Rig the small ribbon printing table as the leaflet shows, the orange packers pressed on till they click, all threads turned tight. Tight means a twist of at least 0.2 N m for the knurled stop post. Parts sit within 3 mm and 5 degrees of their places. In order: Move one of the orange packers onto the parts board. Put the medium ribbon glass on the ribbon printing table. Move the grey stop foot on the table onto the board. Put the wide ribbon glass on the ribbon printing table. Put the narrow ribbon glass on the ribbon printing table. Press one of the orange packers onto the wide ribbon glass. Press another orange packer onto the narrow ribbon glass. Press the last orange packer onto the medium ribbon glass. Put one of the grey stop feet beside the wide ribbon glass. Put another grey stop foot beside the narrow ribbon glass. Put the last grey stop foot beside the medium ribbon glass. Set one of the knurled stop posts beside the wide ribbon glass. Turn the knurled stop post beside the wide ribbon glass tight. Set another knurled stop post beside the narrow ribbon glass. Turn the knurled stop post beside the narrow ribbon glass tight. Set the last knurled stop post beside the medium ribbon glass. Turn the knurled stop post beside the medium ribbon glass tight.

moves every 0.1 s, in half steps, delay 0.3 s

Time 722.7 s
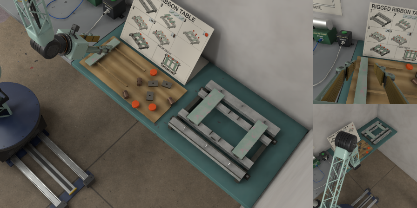C559 R449816525553563557574499433074e391646481

R500504500500500502488
R498524500
R496544500
R498552498
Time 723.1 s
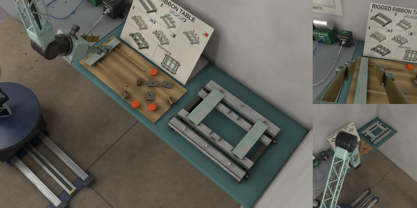C559 R449816525552563558575500434074e391646481

R498546500
R500528500
hold
hold
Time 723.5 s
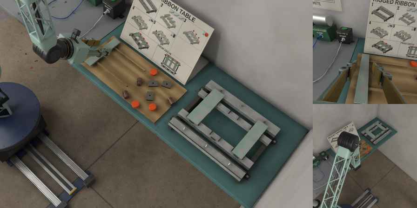C559 R449824525551563558575500434062e397653478

hold
R500500500500500500464
hold
hold
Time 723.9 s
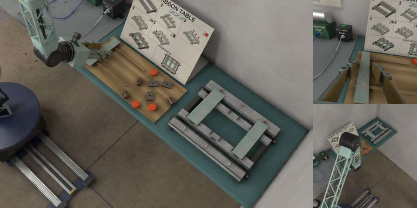C559 R449827525552563558575500434062e399656477

hold
hold
hold
hold
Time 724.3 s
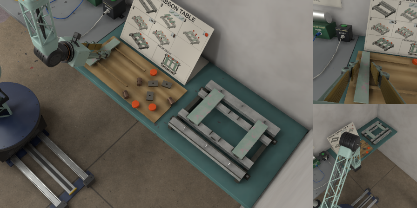C559 R449827525552563558575500434044e399656477

hold
R500470500
R500440500
R500414500
R506406497
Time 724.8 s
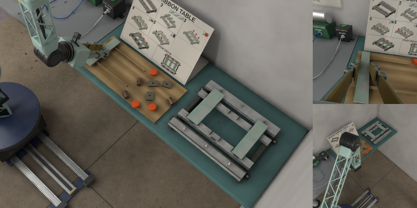C559 R449827525551563558575500434039e399656477

R525408486
R549418473
R578444461
R597468449
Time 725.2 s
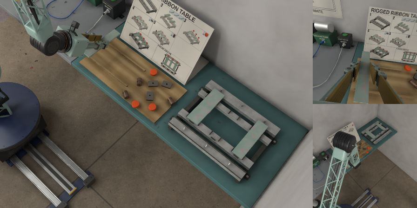C559 R450808524552564557574500433039e386641482

R610486444
R612496443
R612498443
R612500443
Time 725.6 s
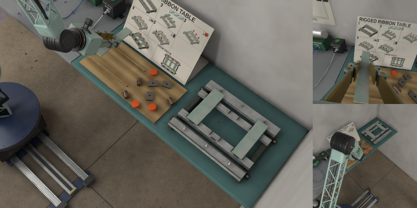C559 R467798515549564559576502435039e379635483

R614498443
R614500441
R612500443
R606500446499506494500
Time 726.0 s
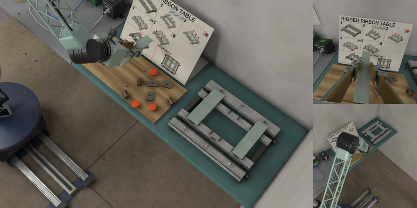C559 R491798503549564559576502435039e388644477

R586500458
R563500470
R534498485
R512498497
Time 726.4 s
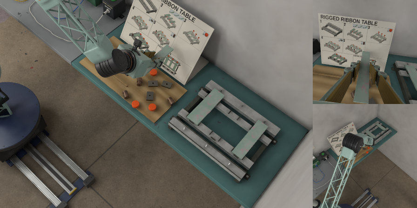C559 R513798490548565559576502435039e397656472

hold
hold
hold
hold
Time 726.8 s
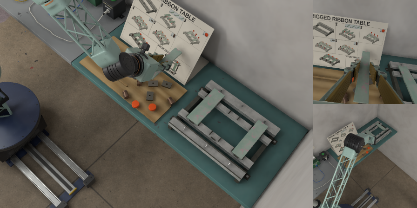C559 R520798487552563558575500433039e400660470

R500500500 B503500500
B509500500
B519500500
B529500500
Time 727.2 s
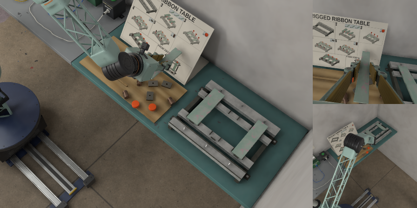C559 R520798488552563558574500433039e400660470

B538500500
B546500500
B553500500
B558499499
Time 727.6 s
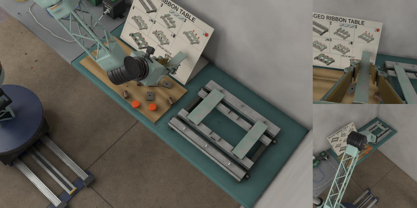C559 R527798482552563557574499433039e405659466

B561499499
B564500500
B565500500
B564500500
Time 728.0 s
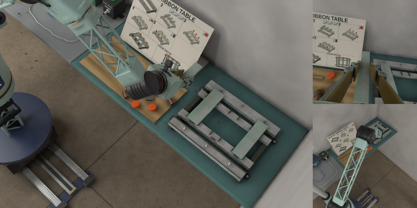C559 R544798466552563557574500433039e421660451

B561500499
B558500500
B553500500
B546500500
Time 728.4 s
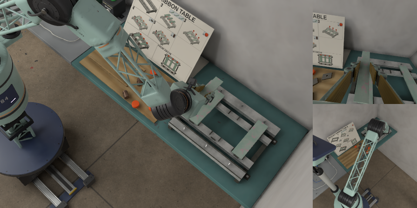C559 R565798447552563558574500433039e442660432

B538500500
B530500500
B520500500
B510500500
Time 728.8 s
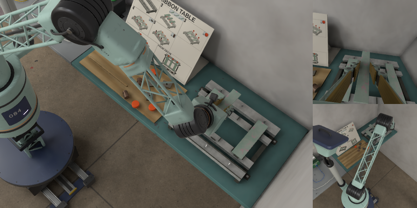C559 R581798432551563558575500433039e459660417

hold
hold
hold
hold
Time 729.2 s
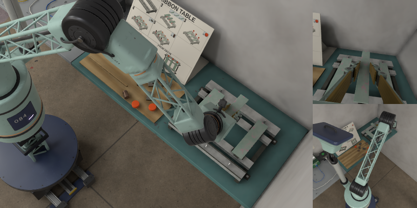C559 R587798428551563558575500433039e466660410

R500504500
R502524498
R506546499
R508562499
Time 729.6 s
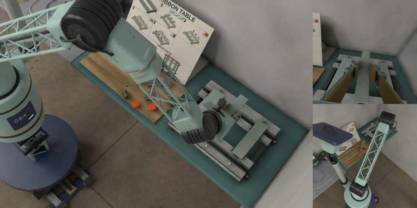C559 R586798428552563557574500433039e466660411

R508564499
R506556499
R504546498
R502532500
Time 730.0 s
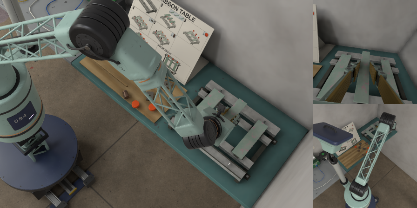C559 R588808428551563558575500434039e470666409

R500522500
R496510498
R495506493
hold
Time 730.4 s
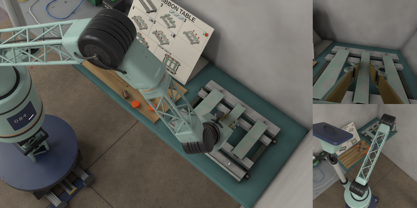C559 R588817427552563558575500433039e475673407

hold
hold
R498500498500500500517
hold
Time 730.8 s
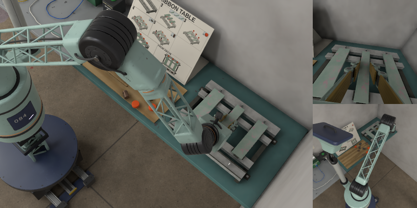C559 R588819427552563558575500433039e475674407

hold
R500500500
hold
hold
hold
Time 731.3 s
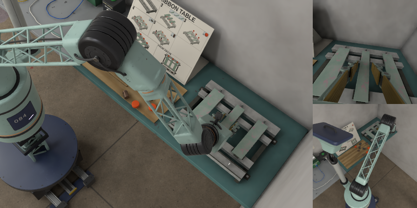C559 R588818427552563558575500433056e475674406

hold
hold
R498500502
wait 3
R492474503
R479452506
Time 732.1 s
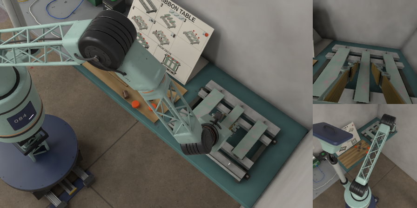C559 R587819427552563558574500433056e475674407

R442452514
R409474525
R386490531500500500500
R378496532500500502500
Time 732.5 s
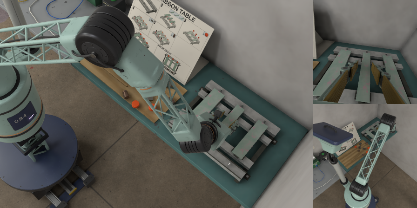C559 R585813428552563558574500433056e472669407

R376502534502500502500
R376502536
R376502536502498504500
R378502536
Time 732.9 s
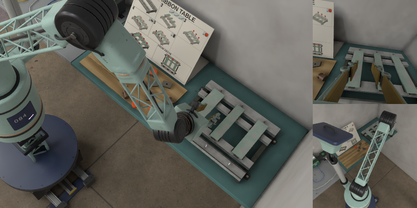C559 R563810433554563556573498431056e462655410

R380502536502498504500
R382504533
R390504531
R403510529502496504500
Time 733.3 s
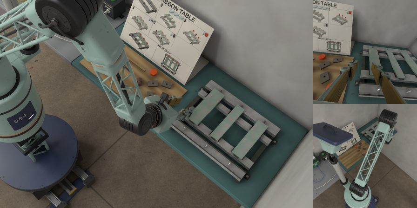C559 R537810440556562554571498430056e453646411

R429524523
R456532514
R481524506504496504500
R494510503
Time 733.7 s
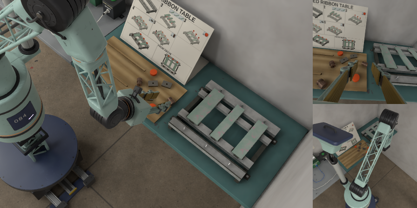C559 R514811446557563553570498429056e448641410

hold
hold
R500522498
R500544498500498502500
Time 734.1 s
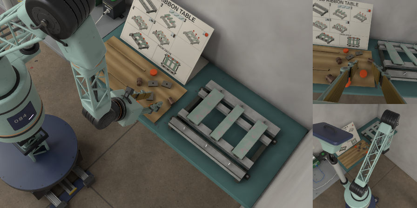C559 R508815448556562555571499429056e450645407

R500552498
R498542500
R498524500
hold
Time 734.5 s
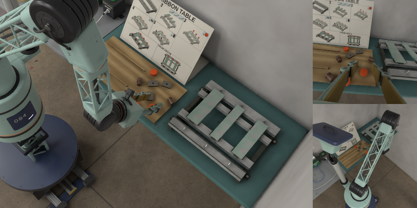C559 R508819448554563555571500430056e453648406

hold
R500500500
R500502500498500500464
hold
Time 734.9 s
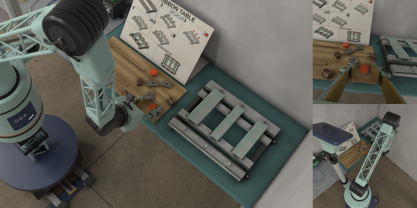C559 R508825448554563556572500430056e458654403

hold
hold
hold
hold
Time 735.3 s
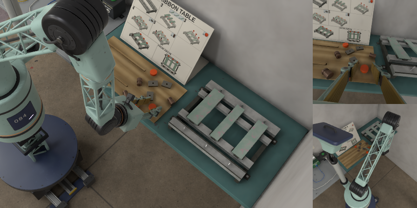C559 R508825448554563555572500430049e458654403

hold
hold
R500472500
R502442500
R510420503500504502500
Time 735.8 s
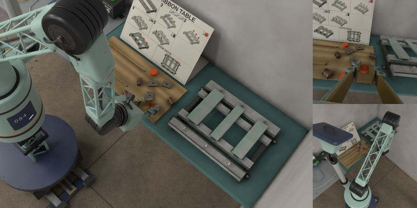C559 R508825448554563555572500430033e458654404

R527420509500510502500
R561436516500514500500
R588458523500516498500
R610480529500518498500
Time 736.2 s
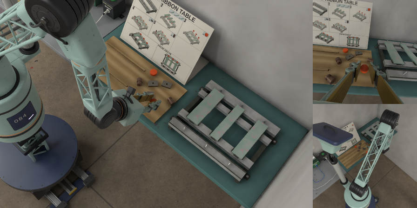C559 R510813448555564554570500428033e450644408

R614490529500522496500
R618498530498524496500
R618500530498526496500
R618500530498526496500
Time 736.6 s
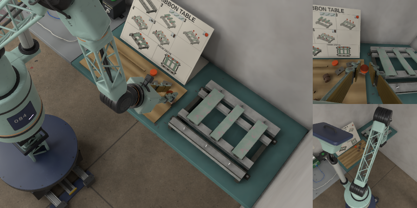C559 R529805453560565548562502421033e447637422

R615500531496526496500
R613502531496524498500
R610502529498522498500
R602504526498518496500
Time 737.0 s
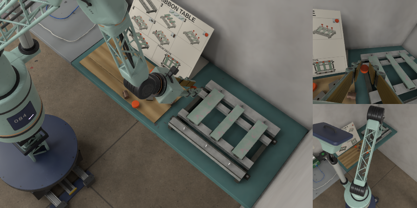C559 R554805460567564538548502412033e455640435

R590510523498516496500
R563520516498512496500
R537530510498508496500
R516524504498504496500
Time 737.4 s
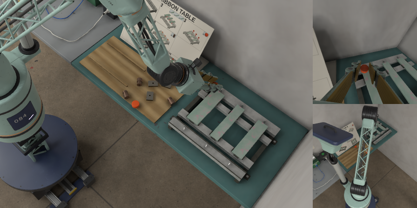C559 R577806466571565529537501407033e462645446

hold
R498502498
hold
hold
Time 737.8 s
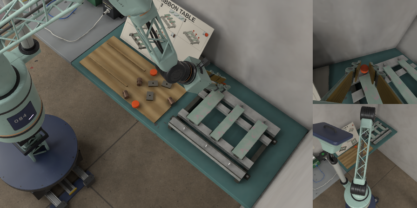C559 R584810468573564525532500405033e468651451

hold
R500504500
R500508498
R500510496502500498500
R500510498
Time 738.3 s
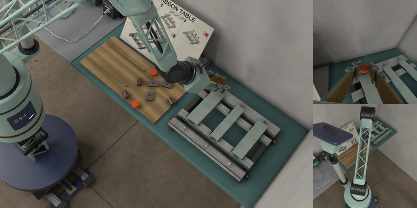C559 R584810468573564525532500405033e468651451

R500510500
R500510500
R500510500
R500512500
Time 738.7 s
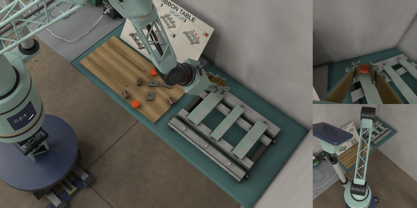C559 R584812468573563525532500405033e470653450

R500512500
R500510500
R498510500
R500514500
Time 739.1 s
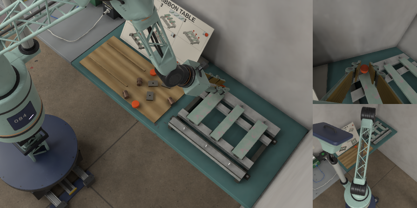C559 R584814468573563525532500405033e471654450

R500520500
R500524500
R500498500
hold
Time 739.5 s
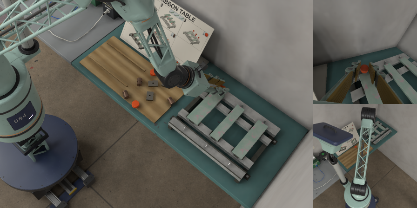C559 R584815468574562525532500405033e472655450

hold
hold
hold
hold
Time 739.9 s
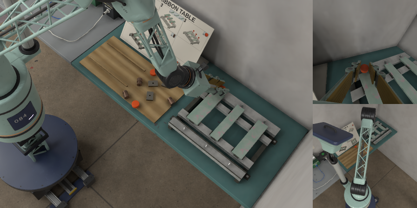C559 R584815468572564526533501406033e472655450

R498496500
R498498500
R498498500500500500500
hold
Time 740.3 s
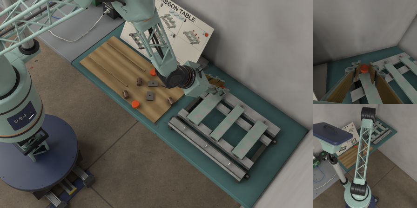C559 R584815468573564525533500405033e472655450

hold
R500500500
hold
hold
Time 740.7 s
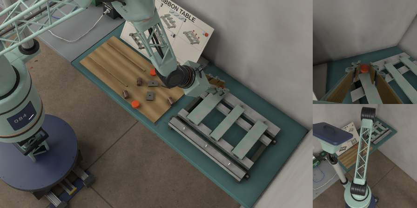C559 R584815468573564525532500405033e472655450

R500500500500500500500
hold
hold
hold
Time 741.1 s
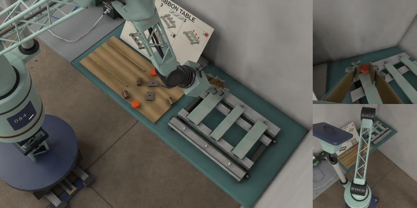C559 R584815468573564525532500405033e472655450

hold
R500500500500500500513
hold
hold
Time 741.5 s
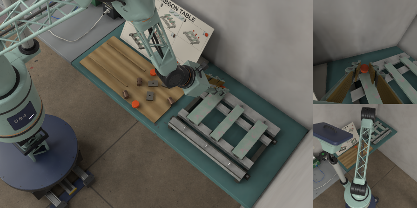C559 R584815468573564525532500405033e472655450

hold
hold
hold
R492474503500500500510
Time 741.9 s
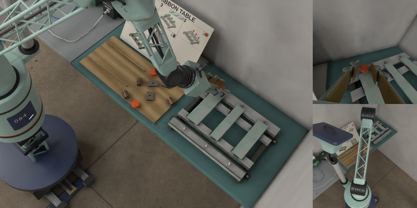C559 R584815468573564525532500405046e472655450

R477450508500498500500
R442452520500488500500
R413474532500478498500
R392492540502468498500
R383496545504460498500
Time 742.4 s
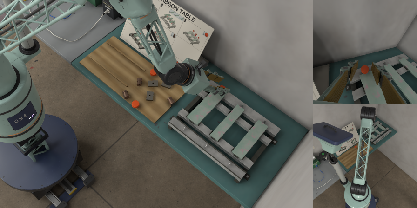C559 R582810468573563525533500406056e468651451

R383502545504456500500
R381502547504452500500
R379502546506450501500
R379504544506450501500
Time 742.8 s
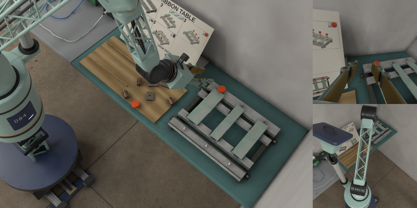C559 R561806476568562539550498414056e461644448

R381504545506452503500
R387504543508456503500
R398510538506462503500
R413518532506468503500
